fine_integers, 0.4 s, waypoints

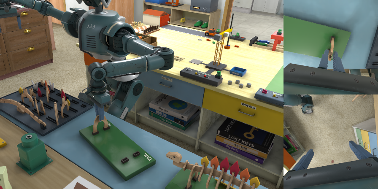R 367 -480 279, -1 0 -100, 100 2 -1, 110. L 354 456 104, 0 1 -100, -5 -100 -1, 15. Base. Camera 875 1272 745, -60 -64 -49, -74 67 3
36711,-47998,27935,-21983,-22352,147,11000,35442,45569,10379,-31339,808,-15,1495,0,0,0

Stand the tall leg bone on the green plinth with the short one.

36718,-48003,27919,-21982,-22351,147,11000,36335,43752,14575,-31338,-728,-29,1495,-27,8,0
